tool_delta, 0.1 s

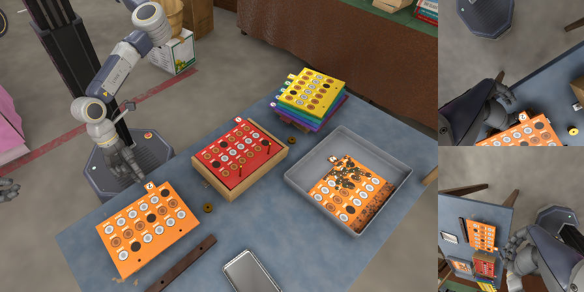R -468 514 299, 96 20 19, -20 98 -4, 19, tips 15 30 124, 24 64 125, 6 64 125, -10 40 66, -22 40 59. L -246 687 430, 61 51 -60, 36 -86 -36, 19, tips 15 -30 124, 23 -63 126, 6 -63 125, -10 -40 66, -22 -39 59. Base. Camera 727, -2 79 62, 100 2 0

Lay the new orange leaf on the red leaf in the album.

R500500500500500500501t500500500i500501500m500500499r500500500l500500500 L502504509500497502501t500500500i500500500m500500500r500500500l500500500 B500500500
